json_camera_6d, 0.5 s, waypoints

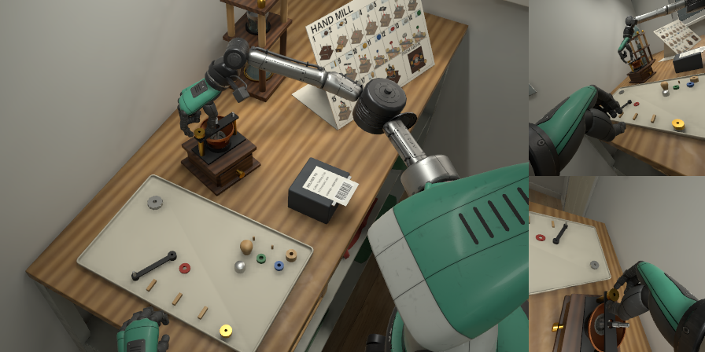R -156 -108 1352, 0 63 78, -95 23 -19, 15, tips 17 25 125, 15 67 125, 6 43 70, -9 40 63, -22 39 56. L -194 297 1091, 14 10 99, 21 97 -13, 16, tips 15 -32 124, 21 -62 125, 4 -62 125, -13 -63 122, -28 -65 109. Base. Camera 2004, -1 -63 -78
{"right": {"position": [-0.156, -0.108, 1.352], "rotation": [0.297, 0.743, -0.599, -0.955, 0.230, -0.188], "gripper": 0.015, "thumb": [0.017, 0.025, 0.125], "index": [0.015, 0.067, 0.125], "middle": [0.006, 0.043, 0.070], "ring": [-0.009, 0.040, 0.063], "little": [-0.022, 0.039, 0.056]}, "left": {"position": [-0.194, 0.297, 1.091], "rotation": [0.969, -0.222, -0.112, 0.207, 0.970, -0.132], "gripper": 0.016, "thumb": [0.015, -0.032, 0.124], "index": [0.021, -0.062, 0.125], "middle": [0.004, -0.062, 0.125], "ring": [-0.013, -0.063, 0.122], "little": [-0.028, -0.065, 0.109]}, "base": [0.000, 0.000, 0.000]}

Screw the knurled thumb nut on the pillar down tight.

{"right": {"position": [-0.156, -0.108, 1.352], "rotation": [0.296, 0.744, -0.599, -0.955, 0.230, -0.187], "gripper": 0.003, "thumb": [0.001, 0.034, 0.124], "index": [0.031, 0.058, 0.125], "middle": [0.006, 0.043, 0.070], "ring": [-0.010, 0.040, 0.062], "little": [-0.022, 0.039, 0.056]}, "left": {"position": [-0.194, 0.297, 1.092], "rotation": [0.969, -0.222, -0.112, 0.207, 0.969, -0.132], "gripper": 0.016, "thumb": [0.015, -0.031, 0.124], "index": [0.021, -0.062, 0.125], "middle": [0.004, -0.063, 0.125], "ring": [-0.013, -0.063, 0.122], "little": [-0.028, -0.064, 0.109]}, "base": [0.000, 0.000, 0.000]}
